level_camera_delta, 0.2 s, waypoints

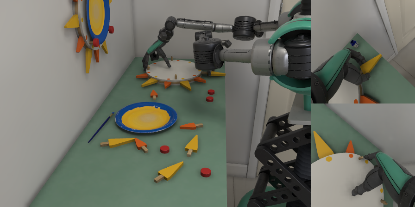R -5 569 1489, 19 98 -3, -96 20 22, 96, tips 16 -12 123, 24 110 123, 7 109 125, -10 40 66, -21 39 60. L 244 579 1434, -1 100 0, -37 0 -93, 31, tips 18 -24 124, 24 -70 125, 7 -70 125, -10 -43 56, -22 -42 51. Base. Camera 603, -1 46 89, 100 3 0

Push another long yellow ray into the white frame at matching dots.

R503501499500501499496t500500501i500495502m500497501r500500499l500500500 L487501501500499501480t497470490i498518495m499516495r500500500l500500500 B500500500
